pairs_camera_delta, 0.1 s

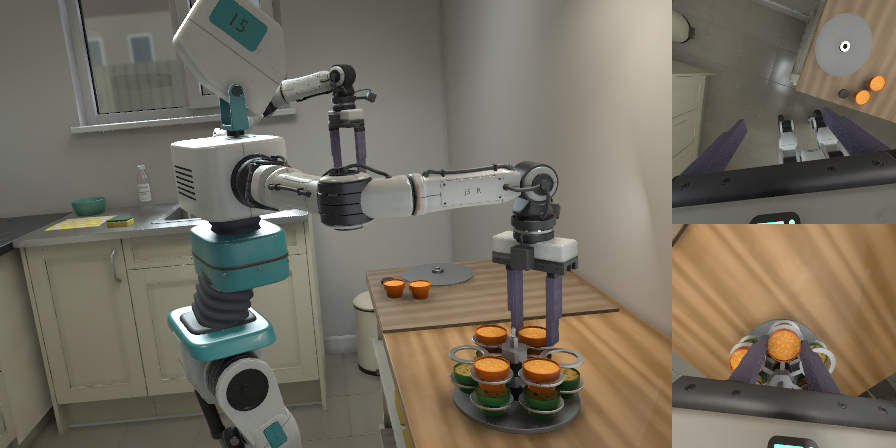R 337 183 976, 8 97 22, 66 11 -74, 53. L 39 -160 1651, 9 97 22, 47 15 -87, 128. Base. Camera 1373, -8 -97 -22

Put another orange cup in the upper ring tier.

R: position x=+0 y=+0 z=+0 grip=+11 | L: position x=+0 y=+0 z=+0 | base forward=+0 left=+0 turn_left=+0.0
